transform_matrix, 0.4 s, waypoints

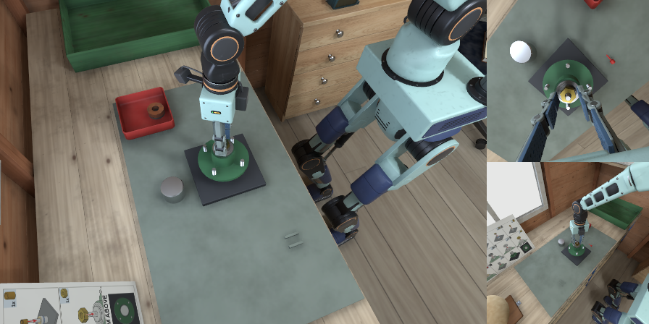R 527 12 145, 0 0 -100, -50 -87 0, 38. Base. Camera 651 424 748, -21 -48 -85, -93 35 3
matrix: 0.867 -0.498 0.003 0.527 -0.498 -0.867 0.000 0.012 0.003 -0.002 -1.000 0.145; gripper: 0.038
base: 0.000 0.000 0.000

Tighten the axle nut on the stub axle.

matrix: 0.912 0.410 0.003 0.528 0.410 -0.912 0.002 0.011 0.003 0.000 -1.000 0.145
